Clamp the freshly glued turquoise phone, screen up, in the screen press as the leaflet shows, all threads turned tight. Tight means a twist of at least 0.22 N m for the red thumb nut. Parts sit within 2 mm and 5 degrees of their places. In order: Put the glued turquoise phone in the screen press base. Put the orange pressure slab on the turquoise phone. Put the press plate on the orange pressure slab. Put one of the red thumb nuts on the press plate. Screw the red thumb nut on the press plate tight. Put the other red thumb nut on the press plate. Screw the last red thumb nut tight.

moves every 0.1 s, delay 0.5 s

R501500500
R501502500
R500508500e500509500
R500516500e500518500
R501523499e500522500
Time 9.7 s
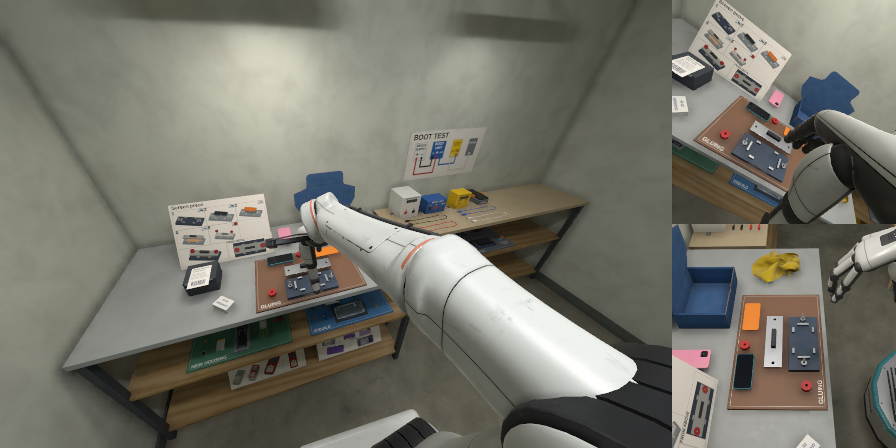C534 R481622375500600501475499597137t521485675i530648677m506649678r482650673l460647646e537537253

R501525500e500521500
R500524500e500521501
R500522499e500521500
R501520499e500520499
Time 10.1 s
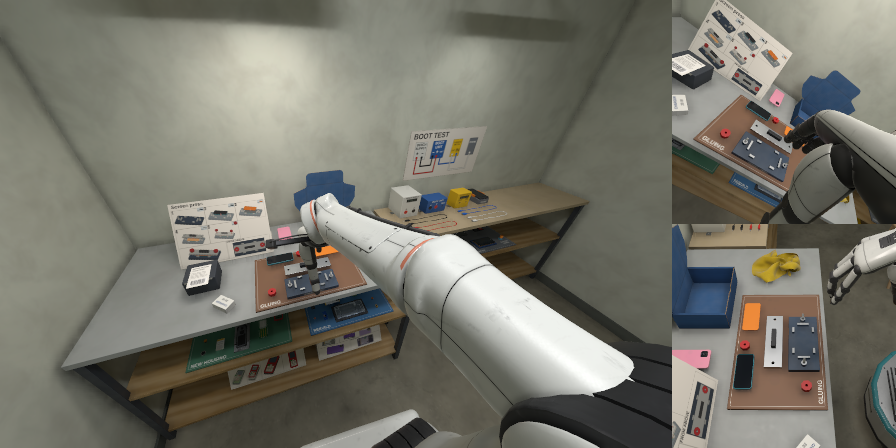C534 R480623375500600500475499597137t521485675i530648677m506649678r482650673l460647646e537536253

R501517500e500520499
R501511500e501519498
hold
hold
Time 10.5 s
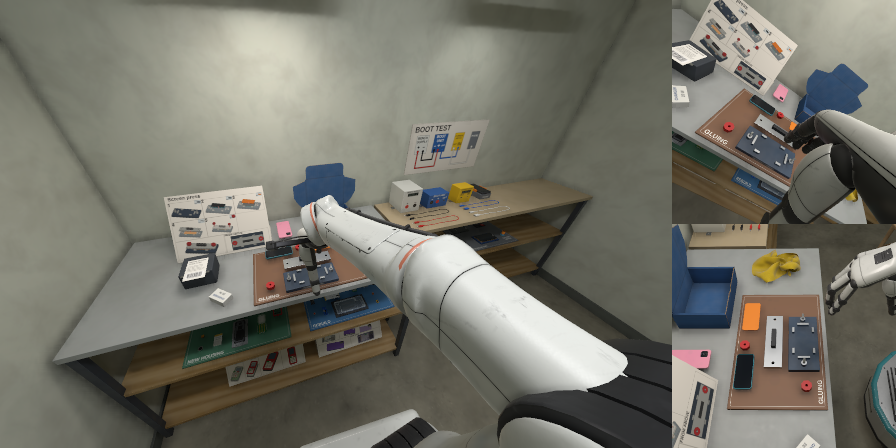C534 R480624375500600501475499597137t521484675i530648677m506649678r482650673l460647646e537536253

hold
hold
hold
hold
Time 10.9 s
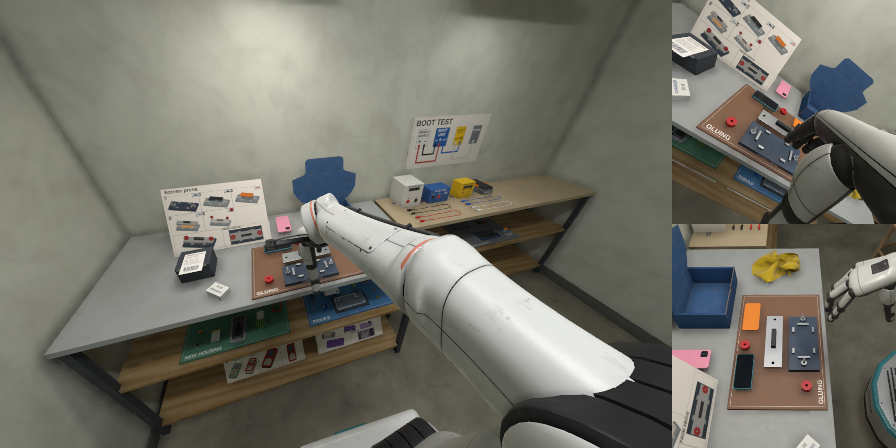C534 R481622375500600500475499597137t521484675i530648677m506649678r482650673l460647646e537537253

Ri498500500m500482499r500493501l500499500
Ri495500500m500444486r500461498l502479508
Ri493500499m502422452r502417467l507436502
Ri494500499m503441433r504422431l510414467
Rm503475449r502459431l506439435
Rr501493461l502480444
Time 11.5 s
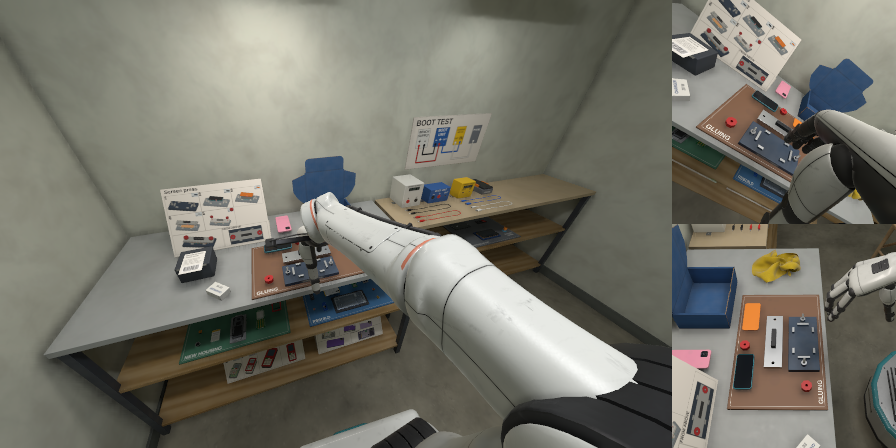C534 R481622375500600501475499597137t521485675i530648677m506648678r482649673l460647646e537537253

Rm500499494r501501488l500500474
Rr501500497l502500495
Rr500500498l501500497
R500500501t500505501i500488502l500501497
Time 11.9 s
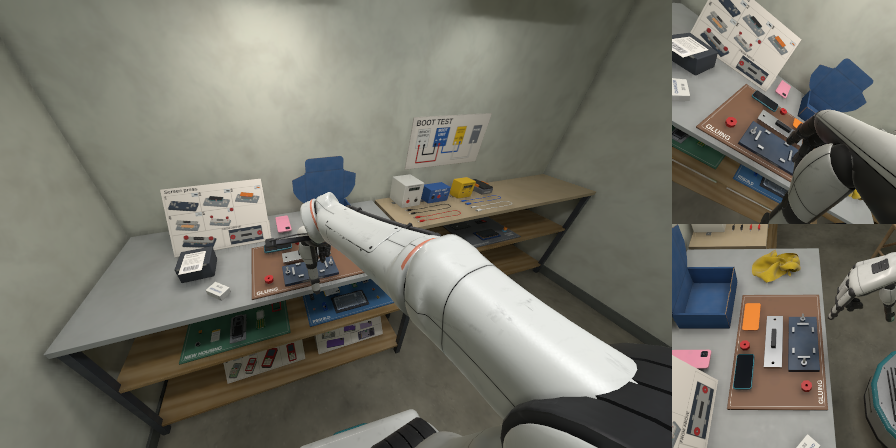C534 R481622375500600500475499597102t521484675i523648676m508566628r484564635l467575643e537537253

R498501504t500510501i500482502
R494502509t500512501i500483501
R490504516t500513500i500487500
R486506523t500512500i500487500l501500500
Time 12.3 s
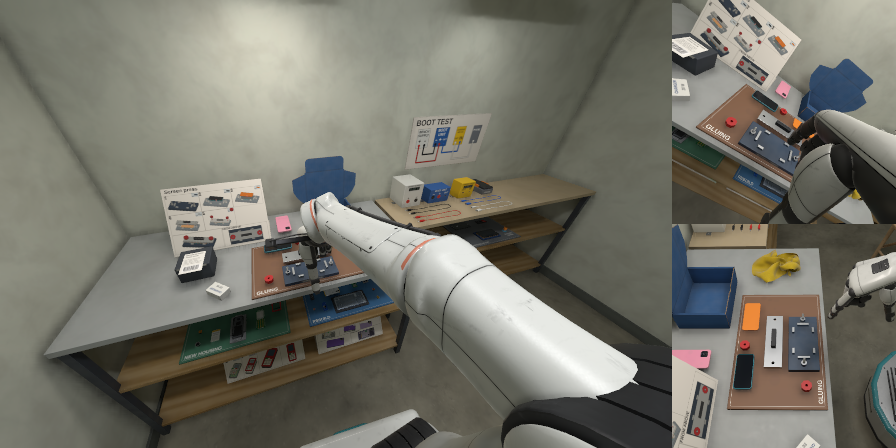C534 R481622375500600501475499597100t521484675i521648676m509562605r486557595l470554587e537537253

R482507529t500512500i500487500
R480508533t500513500i500489500
R479508536501499500500t500512500i500495500
R478508536t500511500i500497500
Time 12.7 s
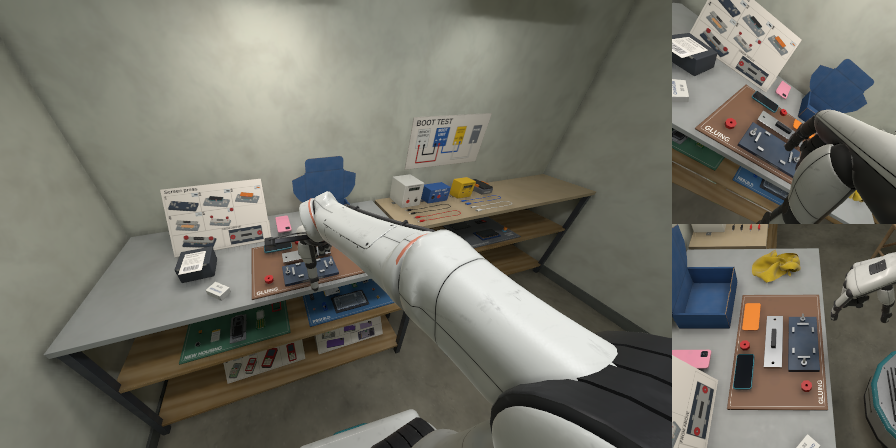C534 R479623378500600500475500597078t522496677i522628678m508562605r486557594l469555585e535536258

R477508536501499501500t500506500i500491500m500500499r500501499l500500499
R478508537t500499500i500499500m500500501r500501500l500501500
R478508537t499500500i500501500m500500501l501500500
R478508537502499501500t500502500i500504500l501500501
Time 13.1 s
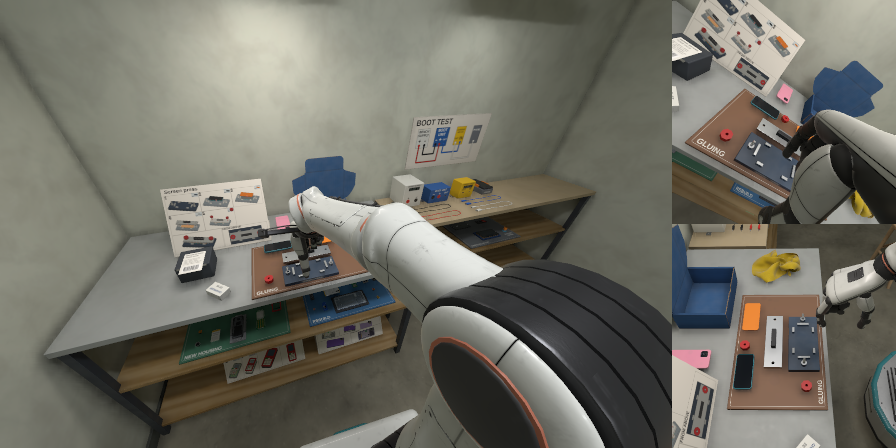C534 R471626389500600500475501597056t522511677i522614678m508562605r486557594l470555585e529536269

R477508537t500503500
R478508536
R478508536502499501500
R478507537
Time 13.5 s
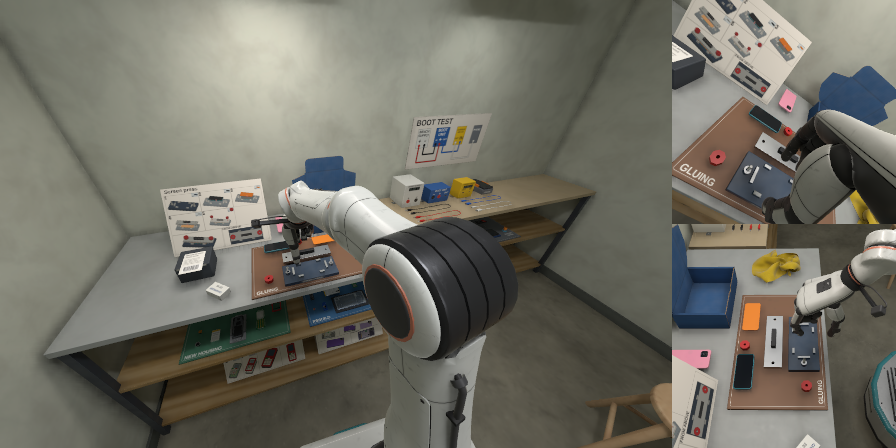C534 R460630407501600499473501596045t522519677i522609678m508561605r486557594l470556584e518540291

R478507536
R478508536502499501500
R479510536
R481514534501499501500
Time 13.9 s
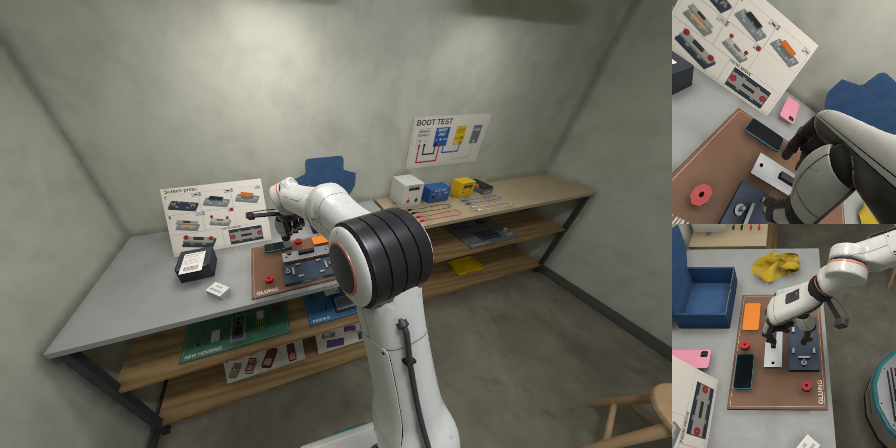C534 R451634421500600499472501596044t521522677i522611678m508562606r486558594l470556585e512546302

R484522527
R489528519
R495527510502500501500
R499521504
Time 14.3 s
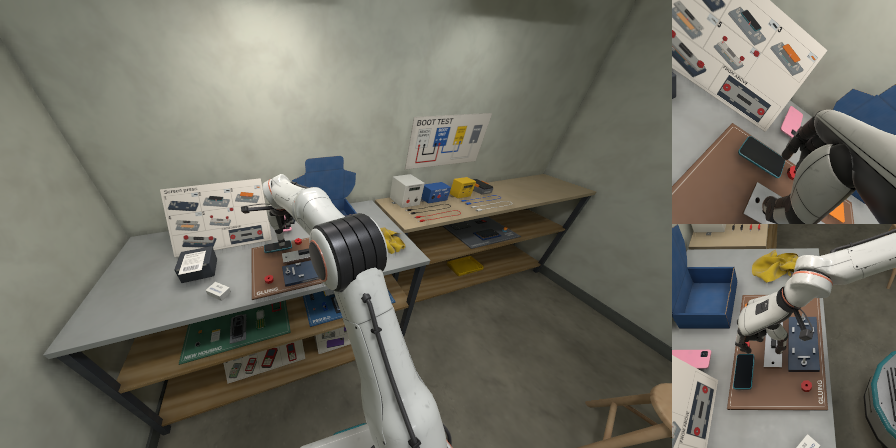C534 R439638439500600499470501595043t521522677i522611678m508562606r486558594l470556585e502562321

R501513501
R501507499
hold
hold
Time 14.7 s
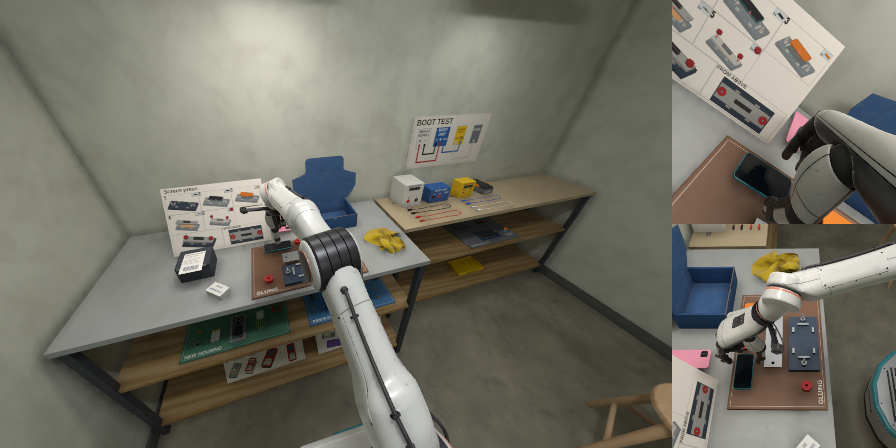C534 R433647449501600498469502595043t521522677i522611678m508562606r486558594l470556585e497573329

hold
hold
hold
hold
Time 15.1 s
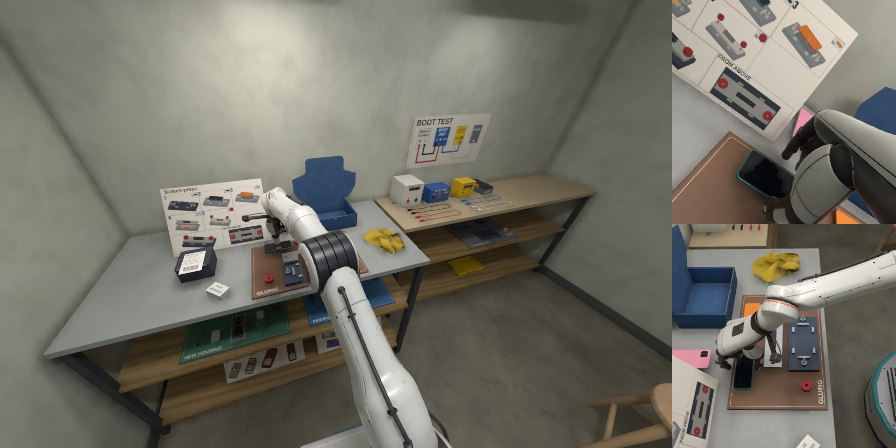C534 R432655450500600500469500595043t521522677i522611678m508562606r486558594l470556585e497575330

R502498499
hold
R502498499
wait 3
R500500499
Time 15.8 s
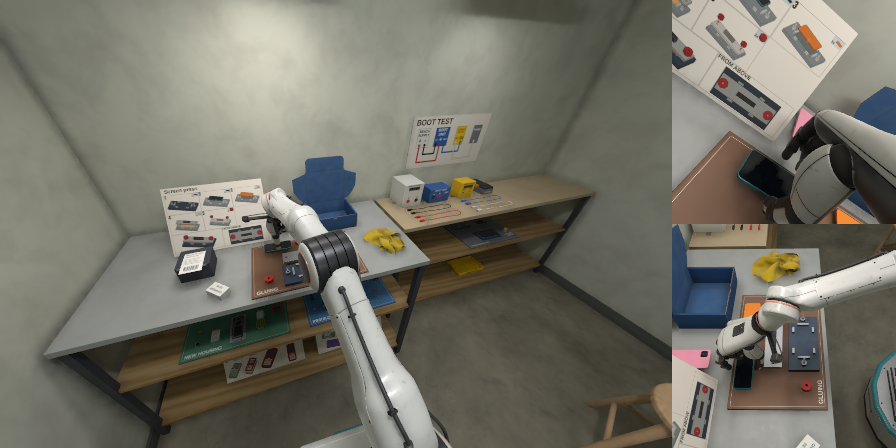C534 R433654450500600500469500595043t521522677i522611678m508562606r486558594l470556585e497574330

R499502498
R499504498
R500505498
R501505499
R501504499
R501504499
R501504499
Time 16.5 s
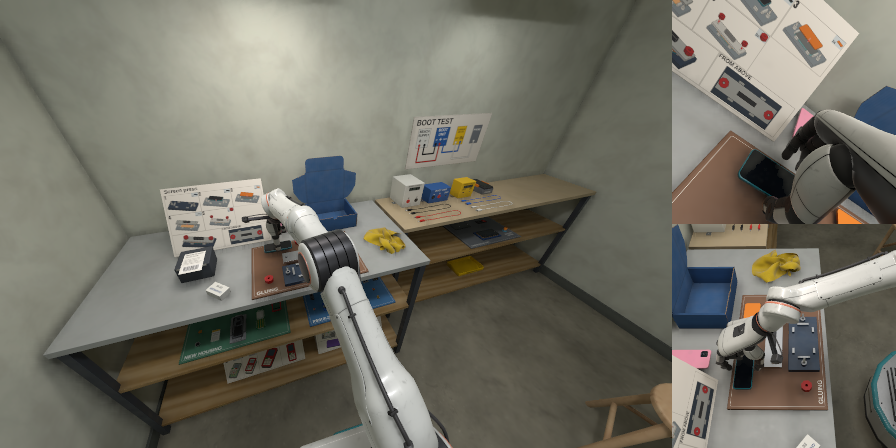C534 R432656450500600500469500595043t521522677i522611678m508562606r486558594l470556585e497574330

R501504500
R501502500
R501501499
R501500499
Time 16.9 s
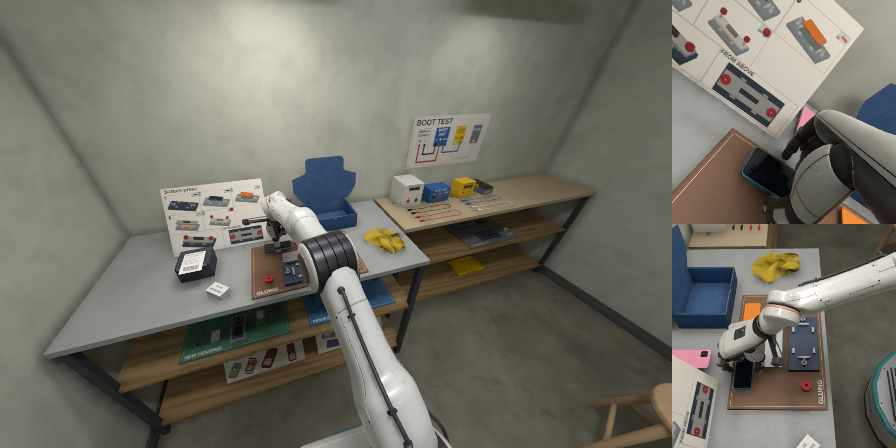C534 R432658449500600500469500595043t521522677i522611678m508562606r486558594l470556585e496575330

R501501499
hold
R501501499
hold
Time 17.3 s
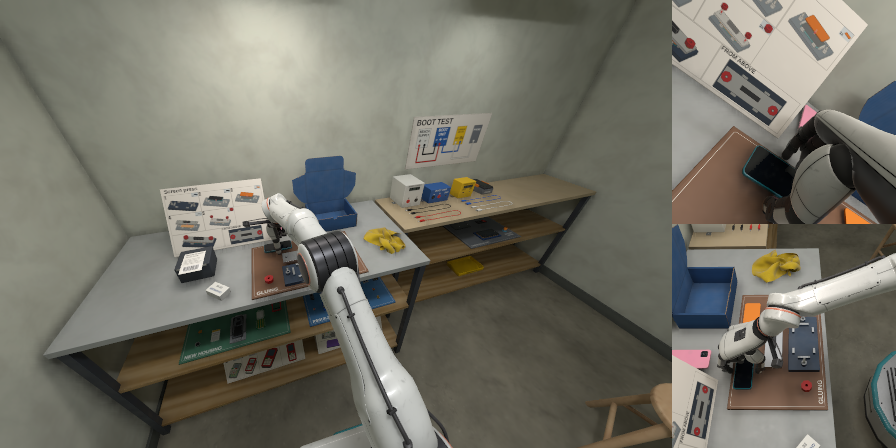C534 R432660450500600500469500595043t521522677i522611678m508562606r486558594l470556585e496575331

R501501499
hold
R501499499
hold
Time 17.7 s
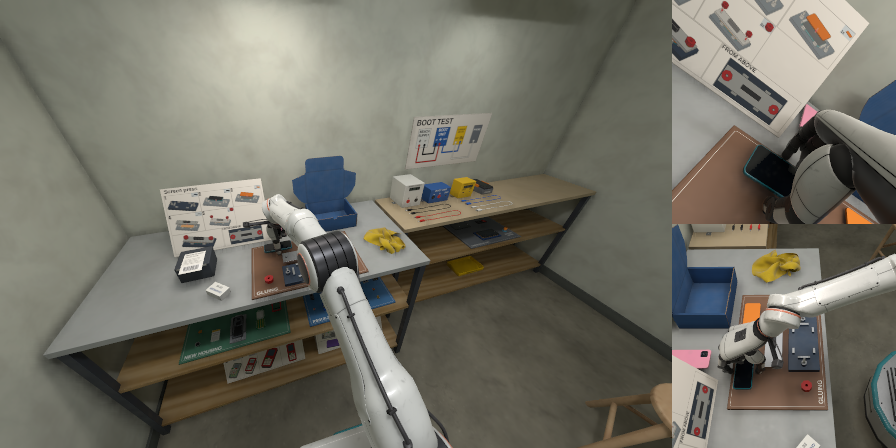C534 R432660450500600500469500595043t521522677i522611678m508562606r486558594l470556585e496575331

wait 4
R501497500
R501495500t500503500i500497500
R501495499t500509500i500492500
Rt500512500i500488500
Rt500511500i500488500
Rt500501500i500498500
Rt501506498i501493498m500500497r500500498l500500498
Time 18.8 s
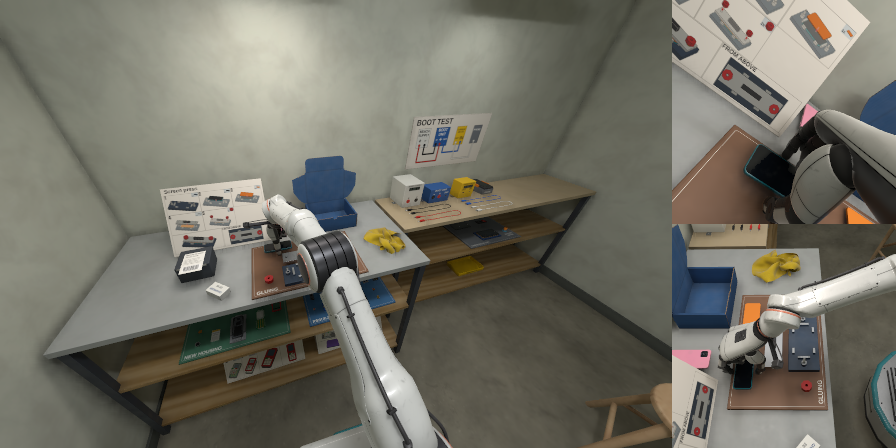C534 R432661449500600500469500595043t521522677i522611678m508562606r486558594l470556585e496575331

Rt501511497i501488497m500499495r500500496l500500496
Rt501513497i501486497r500500496l501500496
Rt501514498i501486498m500500495r500500496l501501496
Rm501500495r500500496l501501496
